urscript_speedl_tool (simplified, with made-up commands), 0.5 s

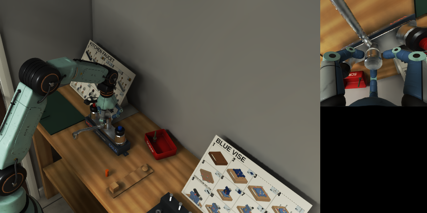R -148 1008 1103, 0 100 0, 22 0 97, 47, tips 0 -31 133, 27 16 132, -27 15 132. Base. Camera 1125, 7 63 77, 99 -11 0

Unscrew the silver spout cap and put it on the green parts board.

speedl(in_tool([0.000, 0.000, 0.000, 0.00, 0.00, 2.08]), a=5)
rq_move(172)
set_thumb([0.000, 0.000, 0.000])
set_index([0.000, 0.000, 0.000])
set_middle([0.000, 0.000, 0.000])
set_base([0.000, 0.000, 0.000])
